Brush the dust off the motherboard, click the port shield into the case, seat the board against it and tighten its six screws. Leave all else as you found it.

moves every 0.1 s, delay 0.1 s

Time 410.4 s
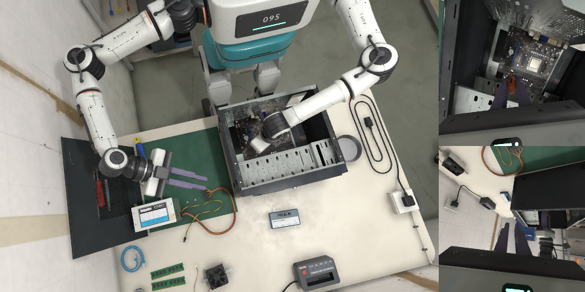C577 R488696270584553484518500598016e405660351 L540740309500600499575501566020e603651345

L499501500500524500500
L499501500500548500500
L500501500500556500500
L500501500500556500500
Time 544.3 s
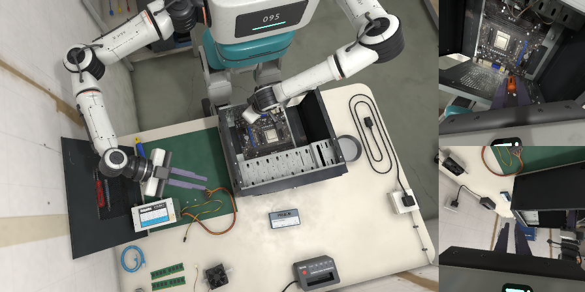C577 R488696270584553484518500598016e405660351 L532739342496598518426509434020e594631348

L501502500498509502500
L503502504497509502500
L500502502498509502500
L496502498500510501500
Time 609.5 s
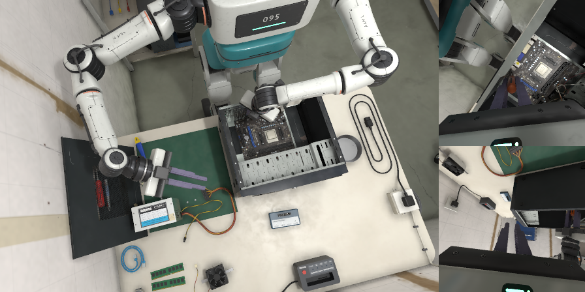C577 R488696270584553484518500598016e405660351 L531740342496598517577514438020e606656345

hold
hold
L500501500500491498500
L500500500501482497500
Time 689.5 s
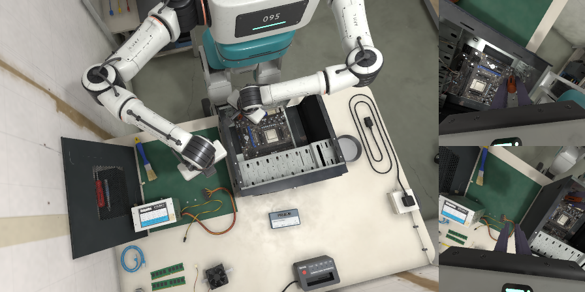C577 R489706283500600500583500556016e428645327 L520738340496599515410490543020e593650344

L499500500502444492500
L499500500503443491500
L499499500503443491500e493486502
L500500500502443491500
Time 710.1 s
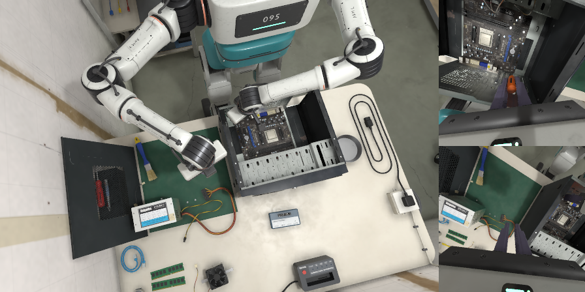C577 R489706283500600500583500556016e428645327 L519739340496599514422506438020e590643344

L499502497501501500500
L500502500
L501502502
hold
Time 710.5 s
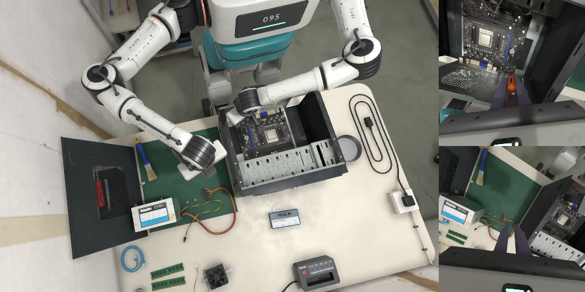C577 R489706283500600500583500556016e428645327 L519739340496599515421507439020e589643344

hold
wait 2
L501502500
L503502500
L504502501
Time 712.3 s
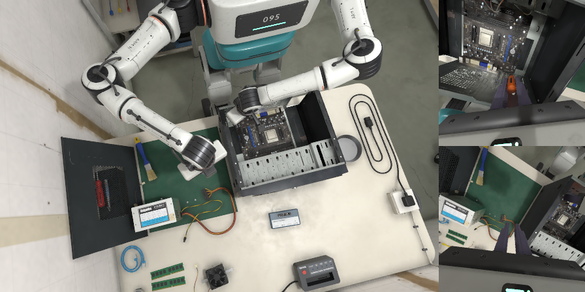C577 R489706283500600500583500556016e428645327 L520740340496599515422507438020e589643344

L500501500499522504500
L501501500498544507500
L501502500498552508500
L501502500498553508500
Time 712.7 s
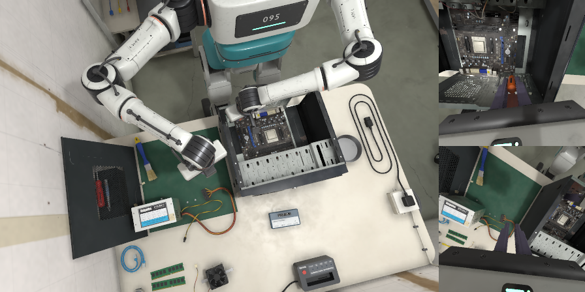C577 R489706283500600500583500556016e428645327 L520740340496599515403500476020e591646344

L501502500498553508500
L501502500498553508500
L501502500498553508500
L501502500498554508500
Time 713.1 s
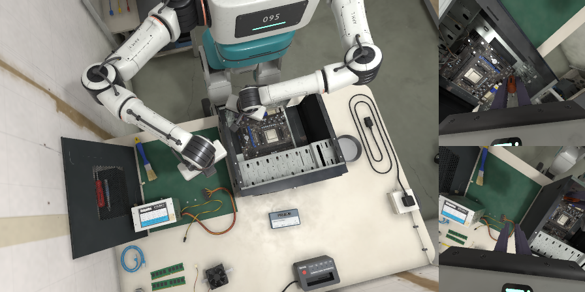C577 R489706283500600500583500556016e428645327 L520740340496599515416489553020e593651344

L501502499498554508500
L501502499498553508500
L501502499498553508500
L500502499498553508500
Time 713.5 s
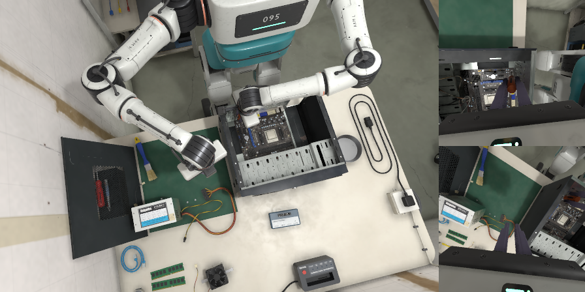C577 R489706283500600500583500556016e428645327 L520740340496599515482484597020e594655343

L500502499498553508500
L500502499498553508500
L500502499498553508500
L500502499498553508500
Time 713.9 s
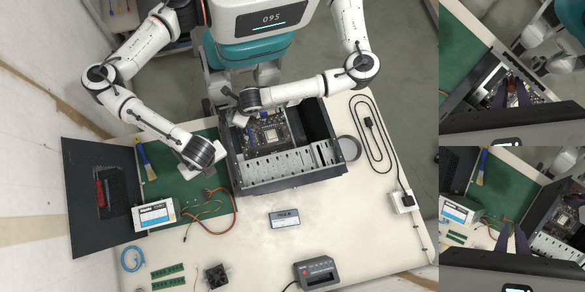C577 R489706283500600500583500556016e428645327 L520740339496599515560490580020e595658344

L500502500498553508500
L500502500498553508500e499503500
L500502500498553508500
L500502500498553508500
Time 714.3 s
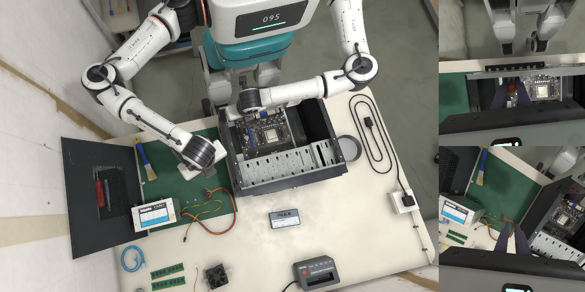C577 R489706283500600500583500556016e428644327 L520740339496599516599502512020e595660344

L500502500498553508500
L500502500498554508500
L500502500498554508500
L500501500498549508500
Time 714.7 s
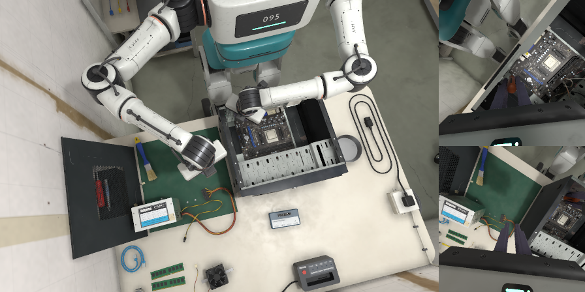C577 R489706283500600500583500556016e428645327 L520740339496599516576513436020e595662344

L500501501498530505500
L500501500499511502500
hold
hold
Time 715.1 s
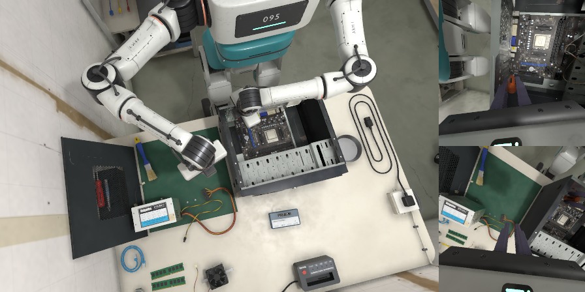C577 R489706283500600500583500556016e428645327 L520740339496599516546516413020e595662344

L500499500500489498500
L500497500500480497500
L500496500500485497500
L500497500500489498500
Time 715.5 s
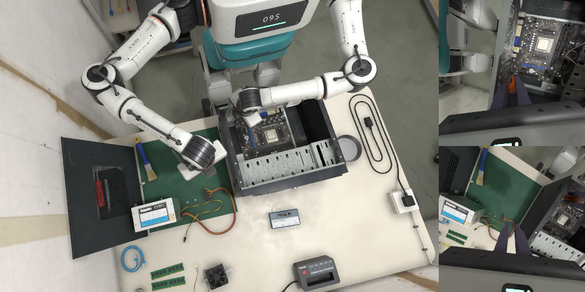C577 R489706283500600500583500556016e428645327 L520739339496599515561514422020e595661344

L500499500501474496500
L500500500502455494500
L500500500502447492500e501494500
L501500500502445491500
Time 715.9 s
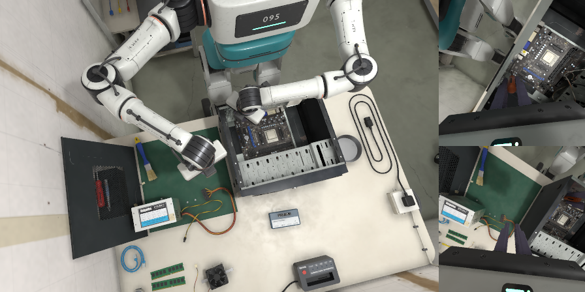C577 R489706283500600500583500556016e428644327 L520739339496599515595508470020e595660344

L501500499502444492500
L500500500502444492500
L501499500503445492500e499491499
L500499500502445492500
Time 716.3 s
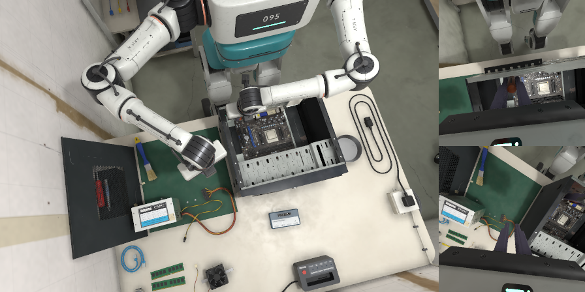C577 R489706283500600500583500556016e428645327 L520739339496599515591497542020e595657343

L500500500502444491500
L500500501502444491500
L500500501502444492500
L500500501502445492500
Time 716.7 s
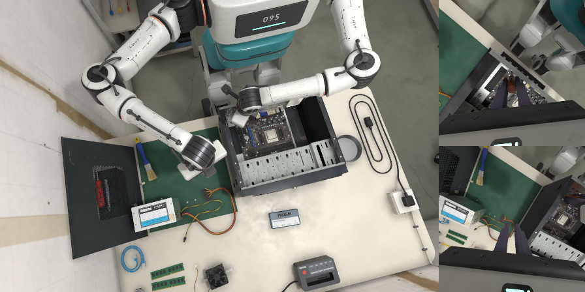C577 R489706283500600500583500556016e428645327 L520739339497599515527486595020e594654343

L501499500502445492500
L500499500502444492500
L500500501502444491500
L499500501502445491500
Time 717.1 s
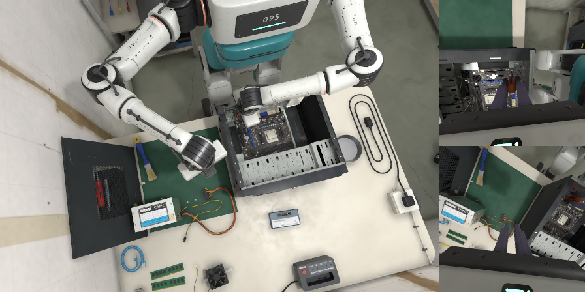C577 R489706283500600500583500556016e428645327 L520738340496599515445485582020e593651344

L499500500502445492500
L500500500502444492500
L500499500502444491500e493487501
L499500500502445491500
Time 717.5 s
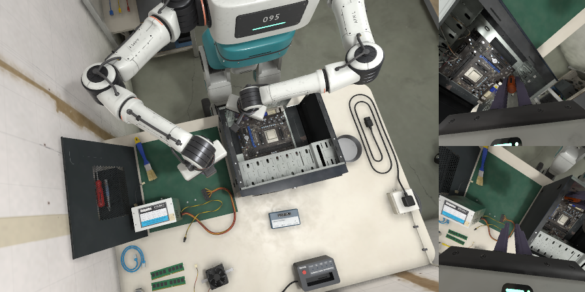C577 R489706283500600500583500556016e428645327 L520738340496599515401494512020e592646344

L499501500502445492500
L500501500502448492500
L500500500502468495500
L500500500501489498500
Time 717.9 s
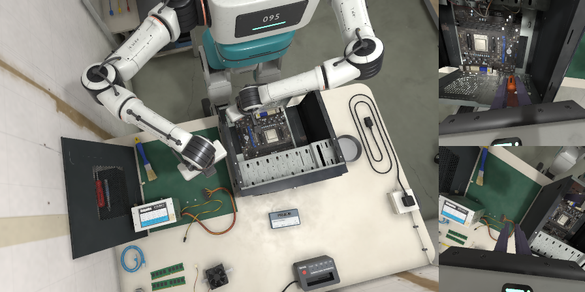C577 R489706283500600500583500556016e428644327 L520739340496599515422507438020e589642345

hold
hold
L500502499
L499503499
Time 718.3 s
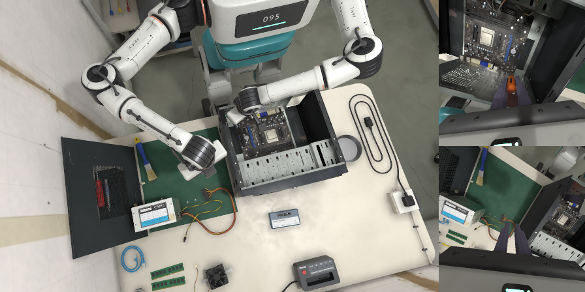C577 R489706283500600500583500556016e428644327 L520739340496599515423507436020e589642344

L498502497
L498502496
L501502501499501501500
L504502505
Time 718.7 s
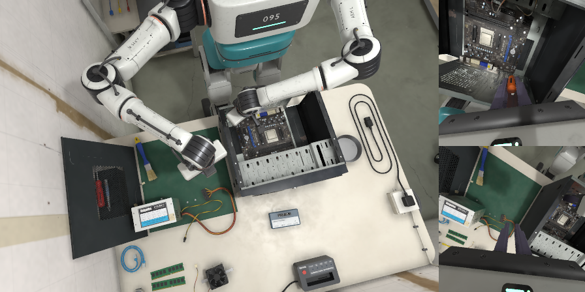C577 R489706283500600500583500556016e428644327 L519739339497599517423508437020e589643344

L500502503
L496502499
L499502499
L505502501
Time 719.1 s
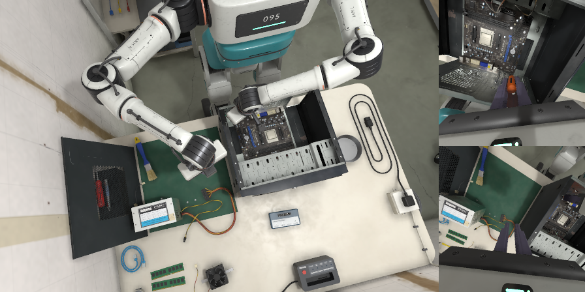C577 R489706283500600500583500556016e428644327 L519739339497599516423508437020e589643344

L504502501
L500502500
L498502500500501499500
hold
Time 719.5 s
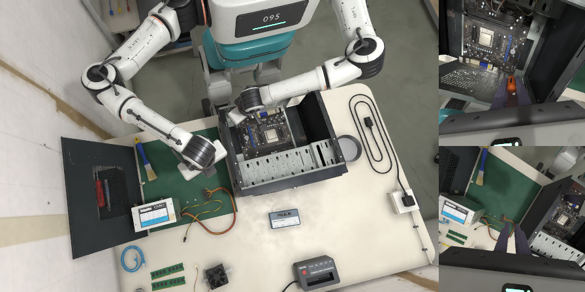C577 R489706283500600500583500556016e428644327 L520739339496599516422507437020e590643344

hold
hold
L499502501
L498502503
L497502504500500500500
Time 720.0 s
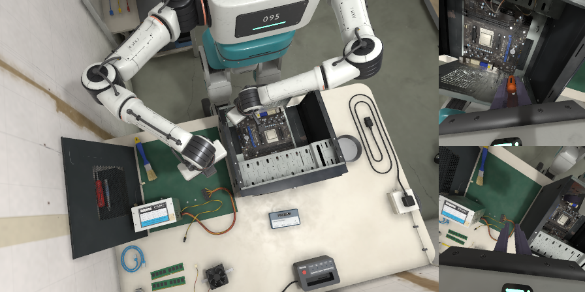C577 R489706283500600500583500556016e428644327 L520739340496599515422507438020e589642344

L500502499
L502502495
L502502499500499500500
L501502505
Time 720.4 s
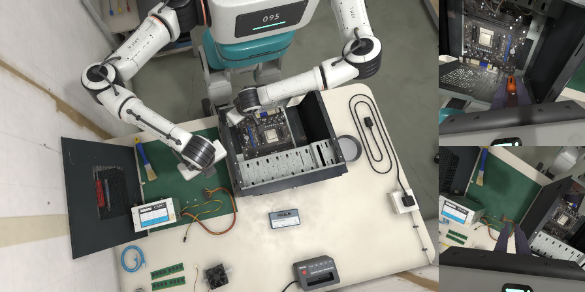C577 R489706283500600500583500556016e428644327 L520739339496599517422507437020e589643344

L499502501
L498502496
L499502497
L501502501499499501500
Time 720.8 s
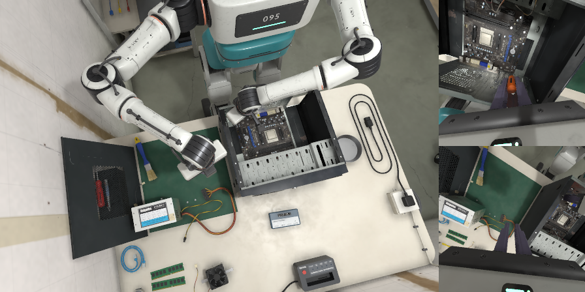C577 R489706283500600500583500556016e428644327 L519739339497599517423508437020e588643344

hold
hold
hold
hold
